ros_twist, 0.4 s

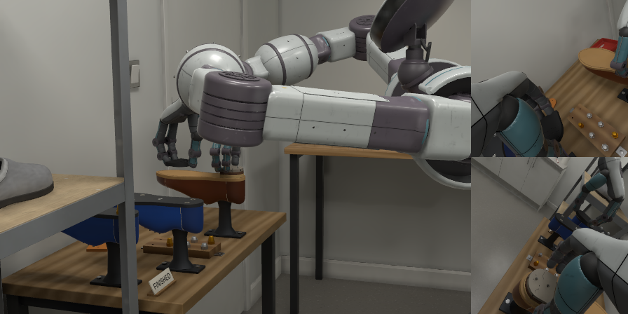R 606 -343 207, 2 0 -100, 25 97 0, 71, tips 22 12 153, 30 104 155, 6 104 154. L 699 -104 261, 0 0 -100, -83 56 0, 48, tips 20 -23 153, 31 -91 155, 7 -93 155. Base. Camera 411 1650 567, 9 -98 -17, -100 -9 -1

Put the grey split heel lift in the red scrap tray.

right_twist: {linear: {x: -0.025, y: 0.008, z: -0.018}, angular: {x: 0.00, y: 0.00, z: 0.00}}
right_gripper: {position: 0.061}
right_thumb: {thumb_x: 0.000, thumb_y: 0.012, thumb_z: 0.002}
right_index: {index_x: 0.000, index_y: -0.011, index_z: 0.002}
right_middle: {middle_x: 0.000, middle_y: -0.012, middle_z: 0.000}
left_twist: {linear: {x: 0.000, y: 0.000, z: 0.000}, angular: {x: 0.00, y: 0.00, z: 0.00}}
left_gripper: {position: 0.033}
left_thumb: {thumb_x: 0.000, thumb_y: 0.000, thumb_z: 0.000}
left_index: {index_x: 0.000, index_y: 0.000, index_z: 0.000}
left_middle: {middle_x: 0.000, middle_y: 0.000, middle_z: 0.000}
cmd_vel: {linear: {x: 0.000, y: 0.000}, angular: {z: 0.000}}
